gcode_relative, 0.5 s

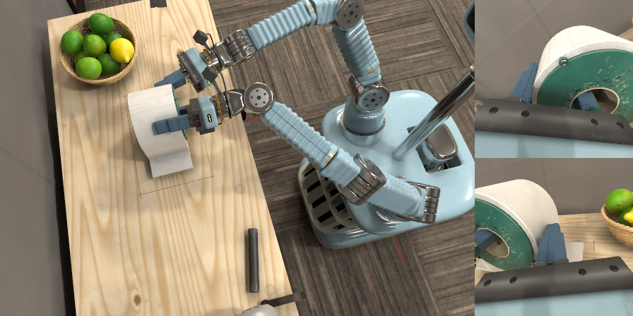R 712 -173 1028, 96 29 0, 29 -96 0, 0. L 724 -60 1066, 100 1 -1, 0 -72 -70, 49. Camera 638 361 1859, -7 -35 -93, -97 25 -2

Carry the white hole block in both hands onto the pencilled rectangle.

T1 G91 G1 X-0.2 Y-0.5 Z-16.8
T2 G91 G1 X-0.3 Y0.2 Z-17.8 A0.0 B0.0 C0.0 S39.3
